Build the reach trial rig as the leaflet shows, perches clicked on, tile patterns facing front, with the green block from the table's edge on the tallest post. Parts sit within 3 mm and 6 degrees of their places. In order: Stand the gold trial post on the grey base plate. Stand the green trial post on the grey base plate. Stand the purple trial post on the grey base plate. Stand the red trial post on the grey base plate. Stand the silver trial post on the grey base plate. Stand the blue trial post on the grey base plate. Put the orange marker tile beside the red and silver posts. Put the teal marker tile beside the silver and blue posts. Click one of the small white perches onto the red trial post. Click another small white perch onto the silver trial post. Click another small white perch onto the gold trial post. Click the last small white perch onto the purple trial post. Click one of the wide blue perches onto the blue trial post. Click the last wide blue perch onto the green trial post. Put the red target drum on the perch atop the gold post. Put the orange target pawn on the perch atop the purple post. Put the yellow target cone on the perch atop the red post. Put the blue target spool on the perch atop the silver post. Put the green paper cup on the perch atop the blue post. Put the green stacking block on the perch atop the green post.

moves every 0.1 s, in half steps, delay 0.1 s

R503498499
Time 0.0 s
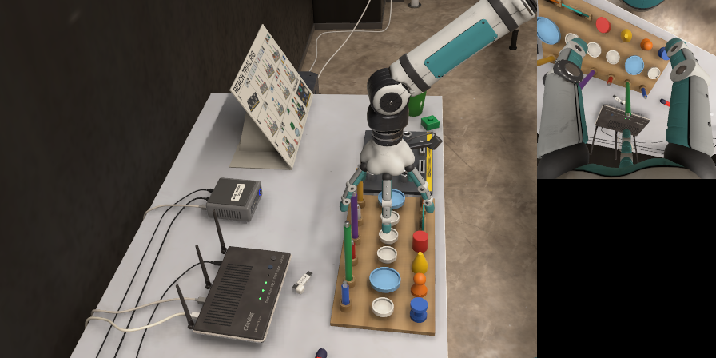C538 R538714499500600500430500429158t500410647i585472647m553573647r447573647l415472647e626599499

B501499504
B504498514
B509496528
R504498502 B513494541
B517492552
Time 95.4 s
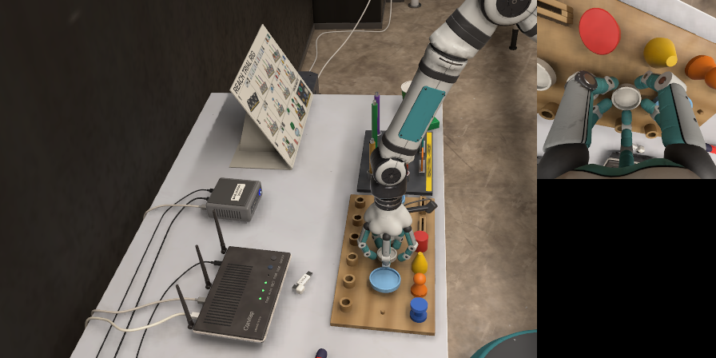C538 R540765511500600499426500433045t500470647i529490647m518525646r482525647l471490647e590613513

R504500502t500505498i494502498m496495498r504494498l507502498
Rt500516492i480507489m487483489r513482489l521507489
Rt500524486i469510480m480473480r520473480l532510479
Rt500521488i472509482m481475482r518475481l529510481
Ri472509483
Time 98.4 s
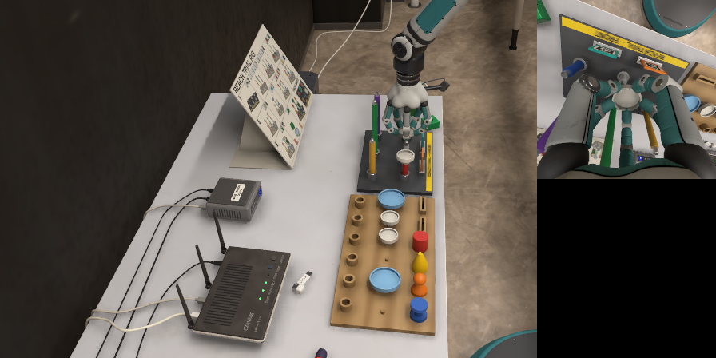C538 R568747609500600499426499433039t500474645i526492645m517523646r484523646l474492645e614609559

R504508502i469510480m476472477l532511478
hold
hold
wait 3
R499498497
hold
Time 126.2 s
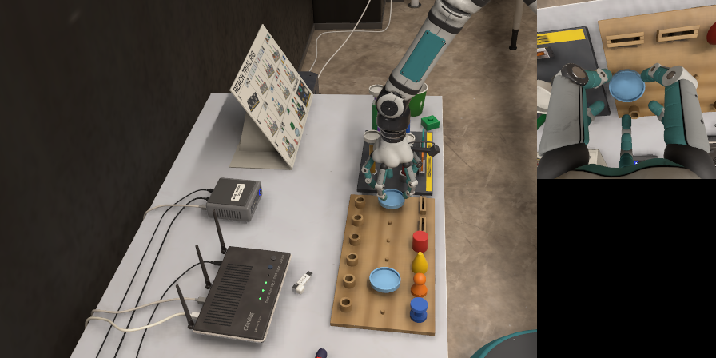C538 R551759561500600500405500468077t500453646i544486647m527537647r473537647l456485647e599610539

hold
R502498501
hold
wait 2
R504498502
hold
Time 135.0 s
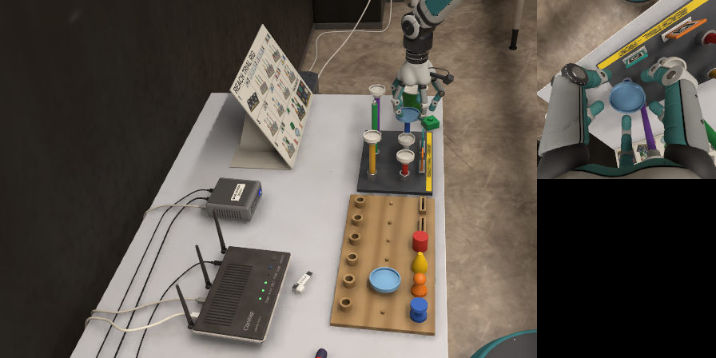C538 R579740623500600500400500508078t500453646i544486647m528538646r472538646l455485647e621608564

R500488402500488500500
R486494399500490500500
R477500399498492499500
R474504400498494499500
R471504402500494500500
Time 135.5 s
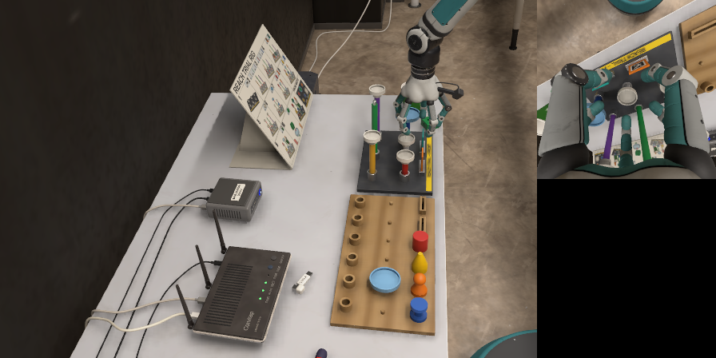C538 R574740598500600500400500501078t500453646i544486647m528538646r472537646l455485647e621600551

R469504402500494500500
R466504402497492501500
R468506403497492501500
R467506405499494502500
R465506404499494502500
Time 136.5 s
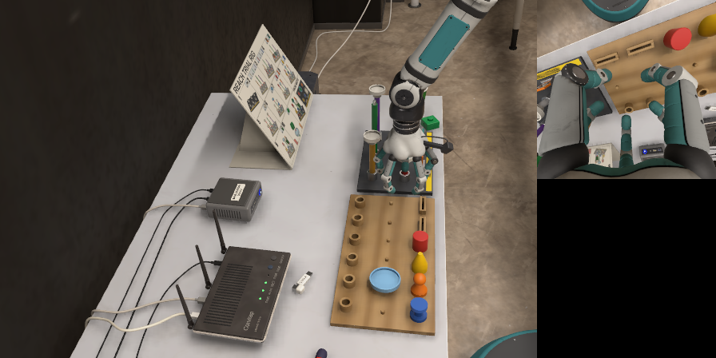C538 R555744545500600501401500488078t500453646i544486647m528538646r472537646l455485647e610598528

R465506404497492501500
R466508407497490501500
R467510405499490502500
R469514406499492502500
R469514406497490501500
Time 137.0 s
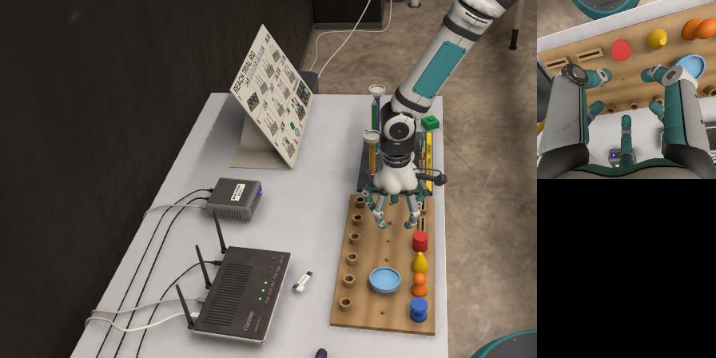C538 R544747516500600501402500479078t500453646i544486647m528538646r472537646l455485647e604601516

R471518407498490499500
R474524409500492500500
R477534415499494502500
R480540428
R488540455497500501500
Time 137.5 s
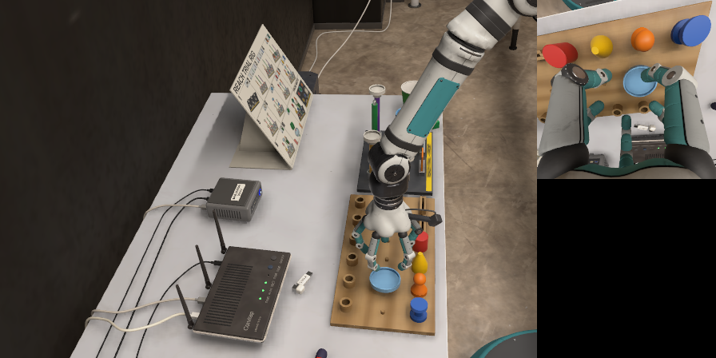C538 R537755494500600501404500473078t500453646i544486647m528538646r472537646l455485647e595609504

R495534479
R500520496
hold
hold
hold
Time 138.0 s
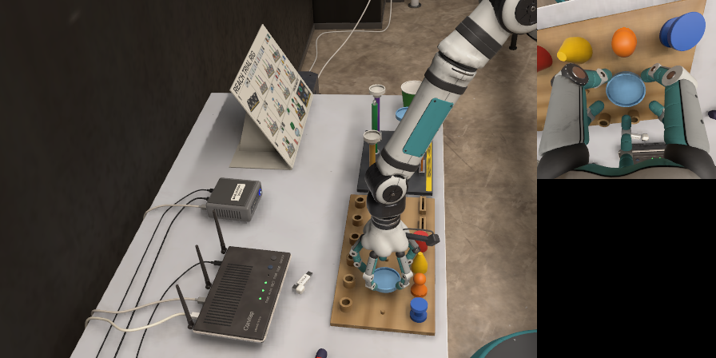C538 R536760492500600500404500474078t500453646i544486647m528538646r472537646l455485647e592613502

hold
hold
R503498504
R504498505
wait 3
R502508501
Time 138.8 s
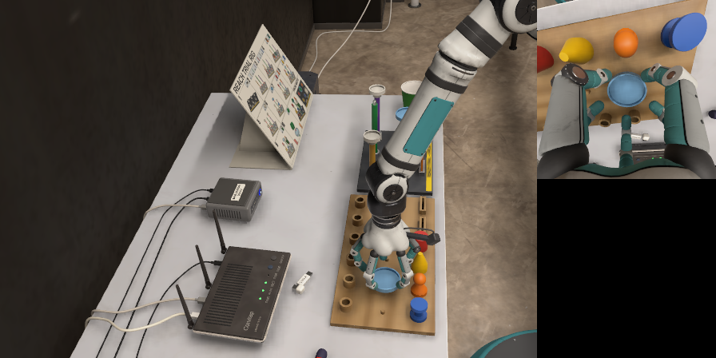C538 R537760492500600500404500474078t500453646i544486647m528538646r472537646l455485647e592612502

R502518501
R502522501
R503520499t500501500i498500500m499499500r501499500l502501500
R503512499t500504500i495501500m497496500r503497500l505502500
R504504502t500504500i495502500m495494500
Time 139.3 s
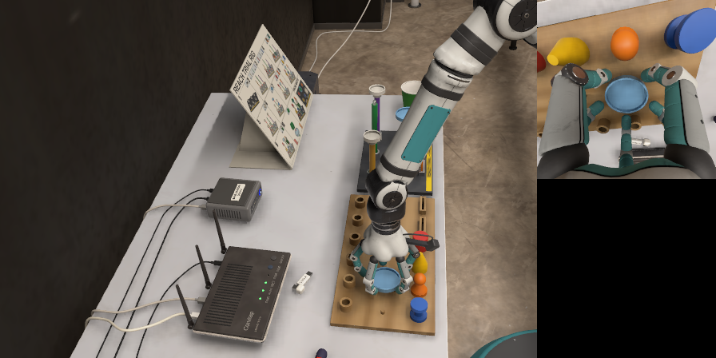C538 R536765492500600500404500474077t500454646i543486647m527538646r473537646l456486647e589616501

Rt500504500i495502500m498497500r503497500l505501500
Rt500504500i495502500m498497500r502497500l505501500
R502498501t500504500m498497500r502497500l504501500
Rt500504501i499500500r502497501l500500499
R502496501t500510497i484505494m492488496r509488496l515505495
R502480501t500521491i469510485m483476487r518476487l530510486
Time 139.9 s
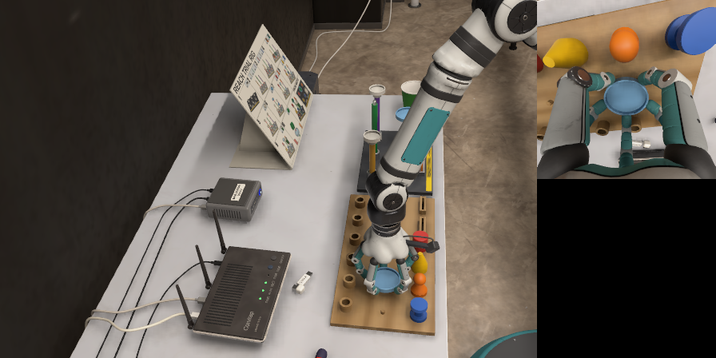C538 R536766492500600500404500474065t500460647i539488647m524533647r476533647l461487647e589616501

R503460504t500526488i463512480m479470482r522470481l537512481
R503436515t500522490i466511483m481473484r519473484l532510484
R502420530t500521491i467511484m482474486r518474486l531510486
R502420551500498500500i469511485r518475486l530509486
R503428570
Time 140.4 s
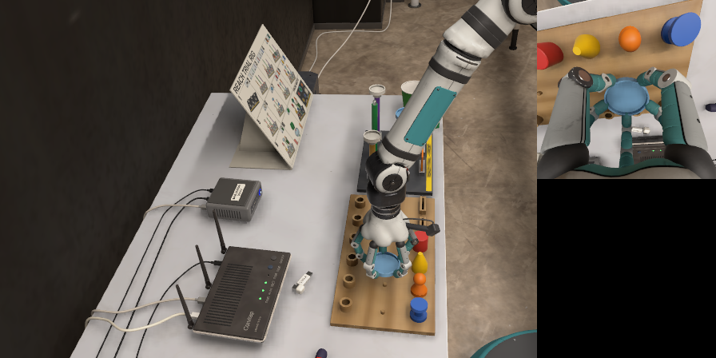C538 R537749498499600500404499473062t500462646i537488646m523532646r477532646l463488646e599605506

R502438585500496500500
R504448593
R506456599501496498500
R508460600501494498500t500520491m483474486
R508462600500494500500
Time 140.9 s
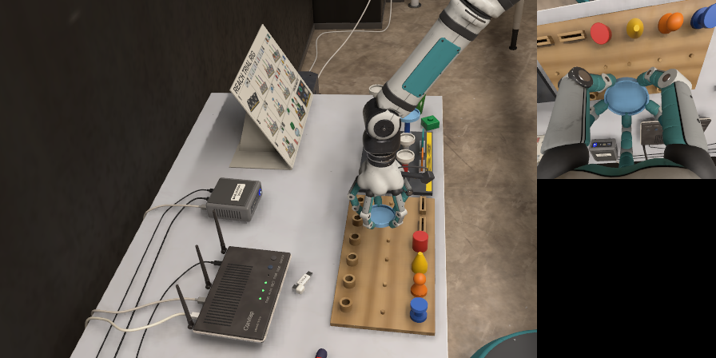C538 R537736520500600500405500470062t500462646i537488646m523532646r477532646l463488646e607598518

R510464599502496501500
R512462600502496501500t500522491i467512484m482473485r519474485l531510485
R514462601501494498500t500523490i466512482m481471484r520472484l533510484
R514462601501494498500i465512482m480471483r520472483
R515464599502494501500
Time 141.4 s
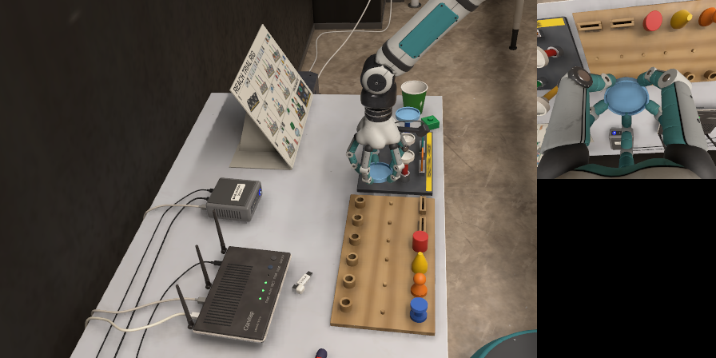C538 R540725550500600499407500464062t500462645i537488646m523532646r477532646l463488646e614596527

R513462598502496501500m481471483
R514460596502496501500
R513458598502494501500
R513460598501494498500
R510464599501494498500
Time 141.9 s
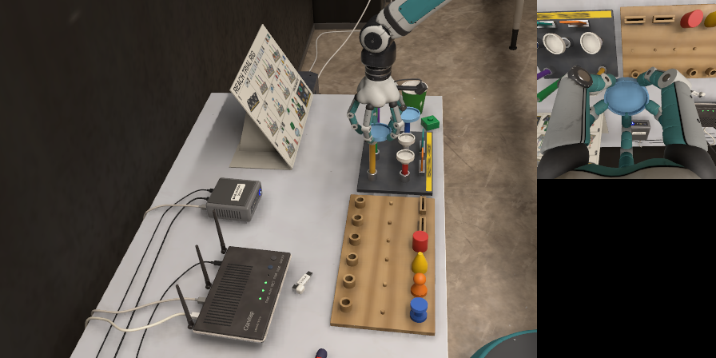C538 R544715577500600500409499459062t500462646i537488646m523532646r477532646l463488646e618595536

R510470601500494500500
R513478602502494501500
R513486602502494501500
R511502597
R510516587500498500500
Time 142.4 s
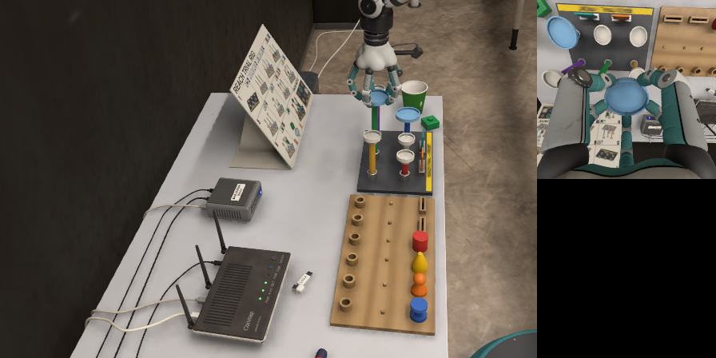C538 R546710602499600499411499455062t500462646i537488646m523532646r477532646l463488646e616601547

R509526559i466513482l533511484
R507528529
R502516508
hold
R501498498
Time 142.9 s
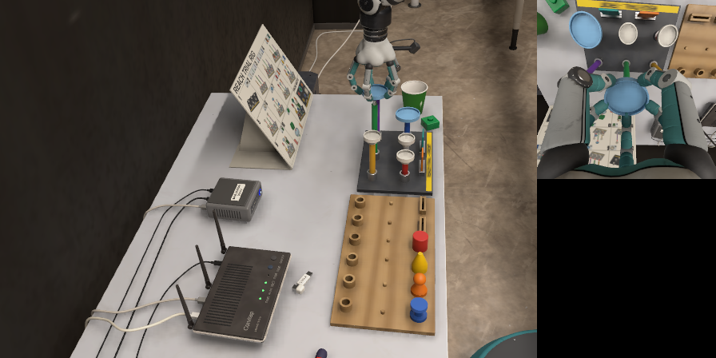C538 R547716614499600499411499454062t500462646i537489646m523532646r477532646l463488646e614605553

R503500499502500501500
hold
hold
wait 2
R502496496
R501496494
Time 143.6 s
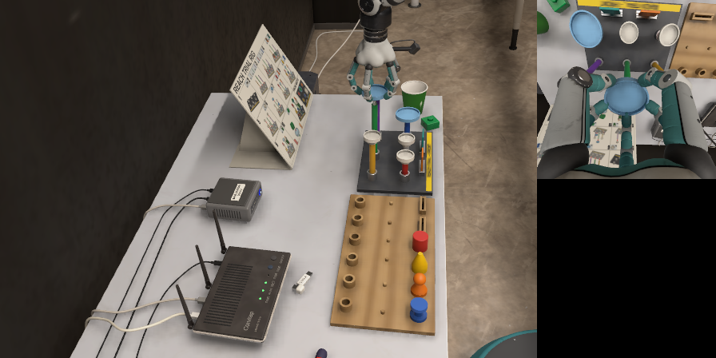C538 R547716614499600500411499454062t500462646i537489646m523532646r477532646l463488646e614605553

Ri465510482m482470483r521473483
hold
hold
R502508501
R502520501
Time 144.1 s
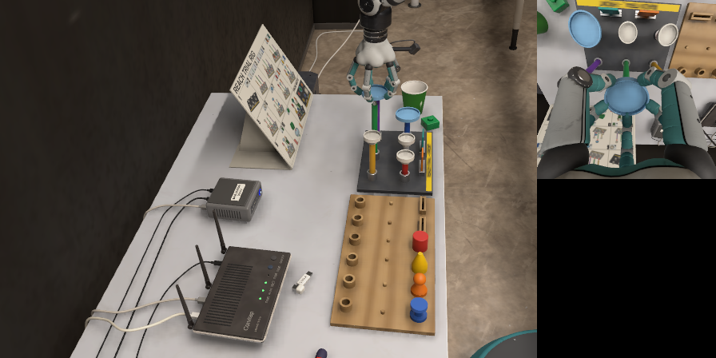C538 R547717613499600500411499454062t500462646i537487646m524531646r478532646l463489646e614605553

R503524499
R503524499i465513482m480471483r520472483l533509484
R503522499
R505524498499500497500
R503526499t500524490i465512482m479472484r519472484l534511483
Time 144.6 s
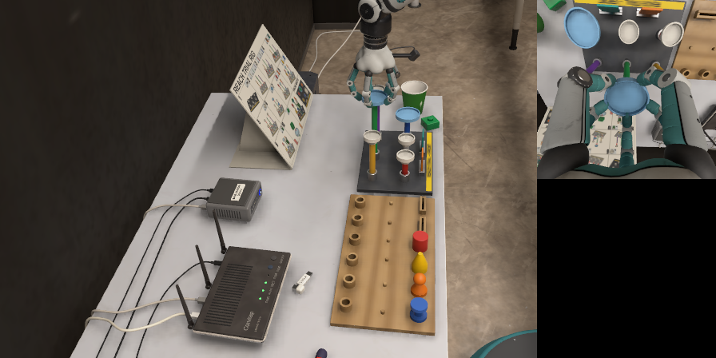C538 R547721614500600500411500454061t500462646i537487646m523531645r478532645l464488645e612607554

hold
R504524497t500525489i464513481m479471483r520471483l534511482
hold
R504522497
R504512497
R504502497
R503492499
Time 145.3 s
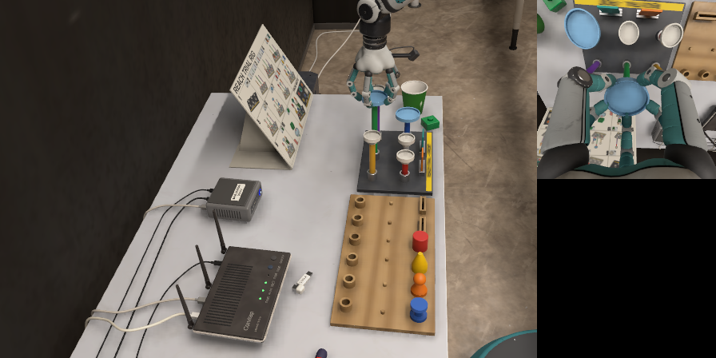C538 R547721614500600500411500454061t500462645i537487646m523532645r478532645l464488645e612607554

R503484499
R503484499
hold
R504496497
hold
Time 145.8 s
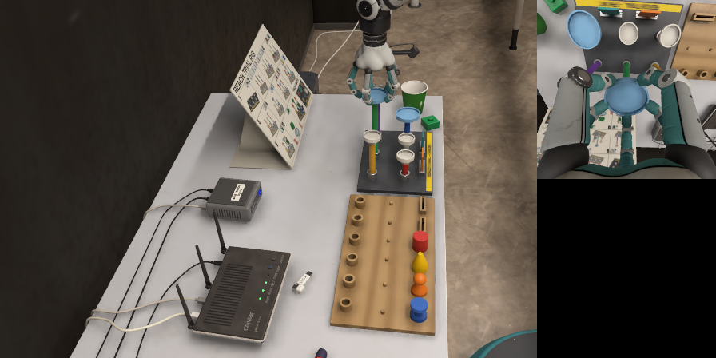C538 R547719614500600500411500454062t500462645i537487646m523532646r478532645l464488645e613606554

R503498499
R503504499
R503508499t500519493i472509488m484477489r516478489l527509489
R503506499t500506498i490503497m494492497r506492497l510503497
R501502498t500499500i500500501m500500501r500500501l501500500
Ri501500500m500501500r499500500l500500499
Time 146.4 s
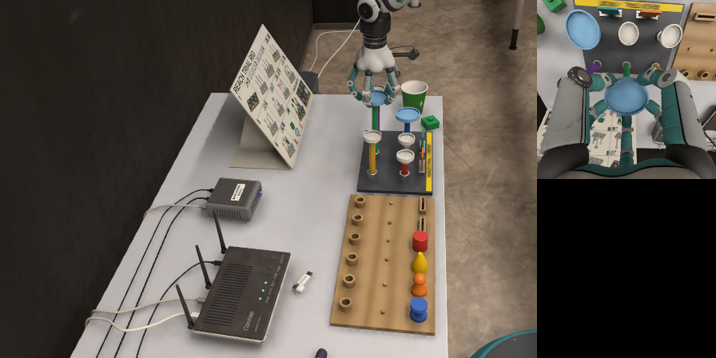C538 R547720614500600500411500454064t500460646i538487647m523533646r477533646l462488646e612607554

Rl500500499
R503500499t500500499i500500499m500500499r500500499
Rt500498499i502499499m501502499r499502499l498500500
Rt500494500i506498500m503504500r497504500l495498501
Rt500494501i506498500m504504501r496505501l493498501
Rt500496501i504499500m503503501r497503501l496498501
R501490498i501500500
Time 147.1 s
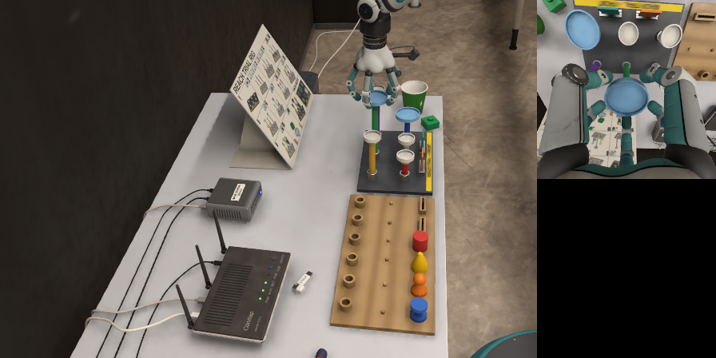C538 R547720614500600500411500454076t500454646i544485646m527537646r473537646l456486646e612607554

R502476496
R504466480t500503500i497501500m498497500r502497500l503501500
R509462453t500506500i494502500m496494500r504494500l507503500
R513468425t500509500i491503500m494492500r506492500l510504500
R517484405t500510500i490504500m493491500r507491500l511504500
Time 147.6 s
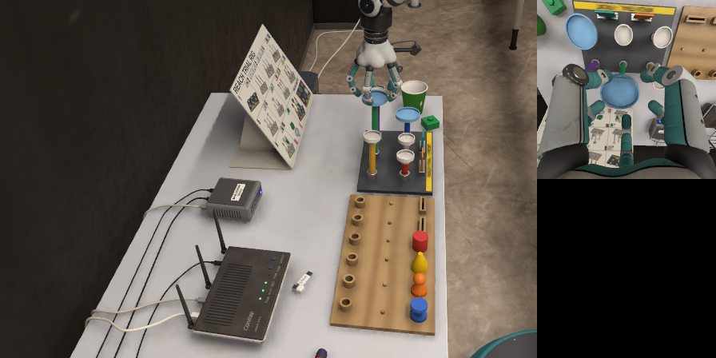C538 R548713607500600500411500454069t500457646i541486646m525534647r475534647l459487647e617600547

R517504396t500502500i497501499m497497499r503497499l504501499
R517522396t500511497i484505495m490486494r510486494l517505494
R518534399t500501500i499500500m499498500r501499500l502501500
R518542403t500503501i498501501m500499501r500499501l501500501
R518546403t500504499i495502499m497496499r503496499l505502499
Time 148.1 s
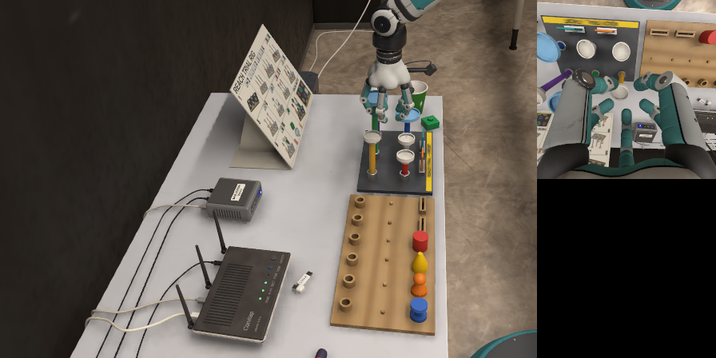C538 R552718579500600500411500454045t500467645i529490645m517524645r483524645l473491645e621594535

R518546403t500516493i478507490m487482490r513482490l522507489
R517546405t500500501i501500501m501502501r499502501l498499501
R517548405r495507504
R517548405
R517548405
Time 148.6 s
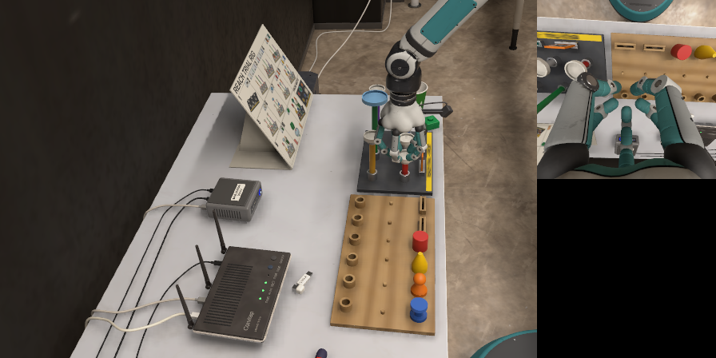C538 R556732552500600500411501454042t500470646i527491645m517523645r483523645l474491645e619593527

R518552407
R517556409
R516558415499500502500l499500500
R515560422
R513556439
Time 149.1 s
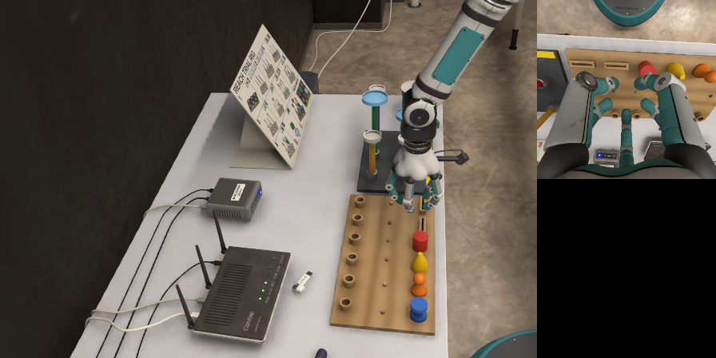C538 R560747527500600501411500454047t500468647i530491646m519526646r482525647l470490646e609597519

R508548464
R505530482
R503512495
hold
hold
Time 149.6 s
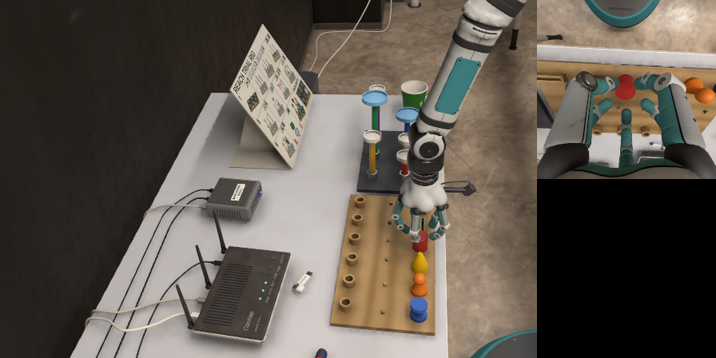C538 R561757519500600500411500454048t500468647i530490646m519526646r482525647l470490646e603601517

hold
hold
R501498503
R502498505
hold
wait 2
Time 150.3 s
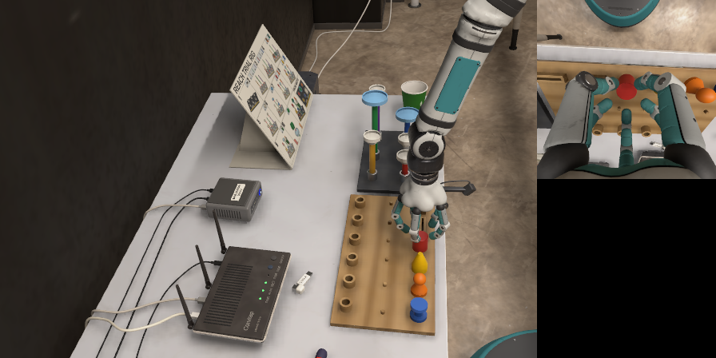C538 R561756520500600500411500454048t500468647i530490646m519526646r482525647l470490646e604601517

R504512502
R504524502
R502528501
R504524502500498500500t500502500i499500500m500499500r501499500l501500500
R504516500t500506500i496501500m498497500r503496500l504501500
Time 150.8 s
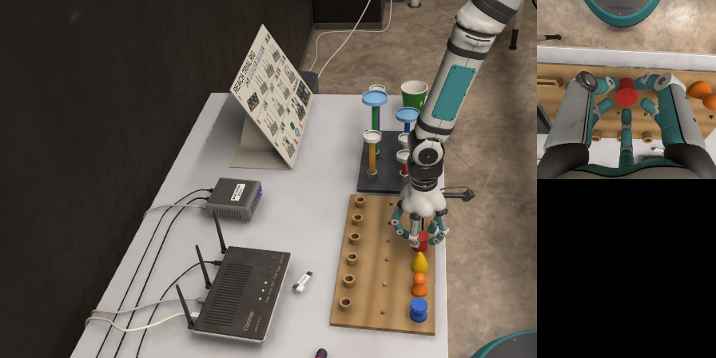C538 R561763520500600500411500454046t500469647i530491646m519526646r482525647l470490646e599605518

R504506502
Rt500506500i496501500m497497500r503496500l504502500
Rt500503500i496501500m497497500r502497500l504502500
Ri496501500m497497500l504501500
Rt500504498i496501498m498496498r503496498l505501498
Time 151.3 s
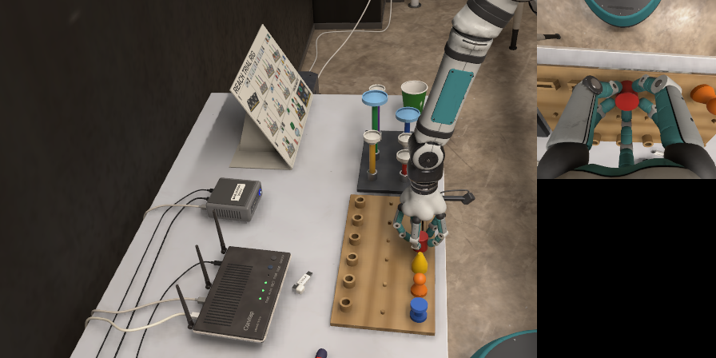C538 R561763520500600500411500454035t500476647i524492646m515522646r485521647l475492647e598605518

R502496501t500508496i491503496m495492496r507491495l509503496
R501486503t500506497i494502497m497495497r505493496l506502497
R501474507t500506497i494502497m496495497r505493496
R498460524t500507497i492503496m495493496r506491495l507502496
R492450544t500508497i491503496m494493496l508503496
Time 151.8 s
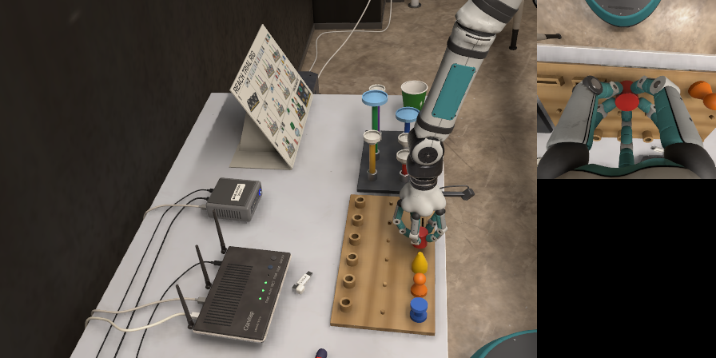C538 R561758522500600500411500453032t500477646i523492645m514520645r486520646l478493645e602602519

R486442560500496500500m494492496r507490495l509503496
R483438570500494500500t500509496i490504495r507490494
R480438575500494500500m493492495r507489494l509503495
R480442580500494500500i489504495m493491495l510503495
R481446583500492500500r508489494
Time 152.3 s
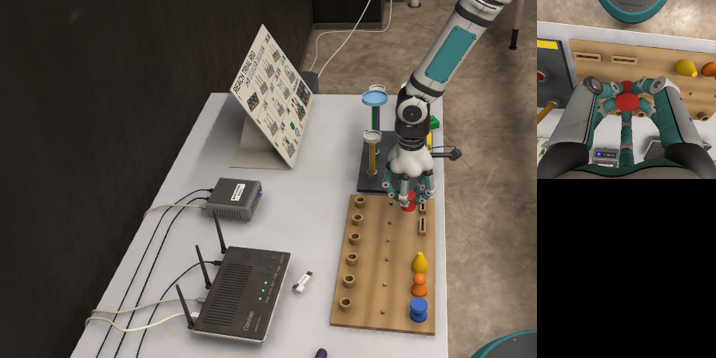C538 R556742541500600499414499449031t500478646i522493645m514520645r486519646l478493645e612596526

R480448584500492500500i490503495
R477450585503494499500
R477452585503494499500m494492495r507490494l509503496
R480452584500492500500
R480452584500492500500
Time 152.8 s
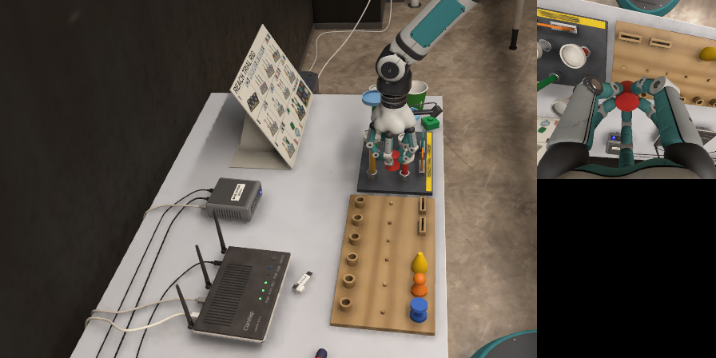C538 R549729564500600499418500443031t500478646i522493645m514520645r486519646l478493645e616596533

R479454586502492501500
R479460586502492501500
R479480582500492500500
R481500574500492500500
R488518552
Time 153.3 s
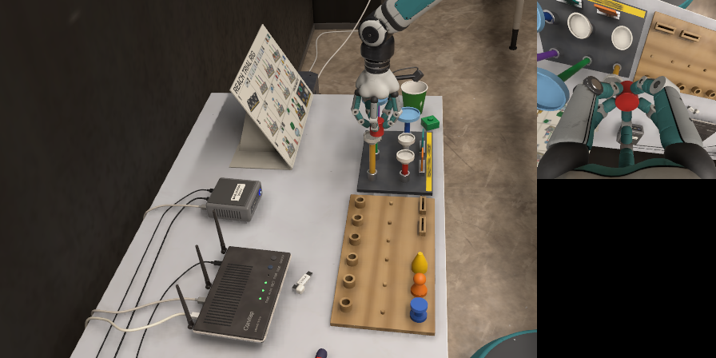C538 R543722587500600499422499437031t500478646i522493645m514520645r486519646l478493645e613600542

R495524527
R500516509
R502504501
R503498499502500501500
hold
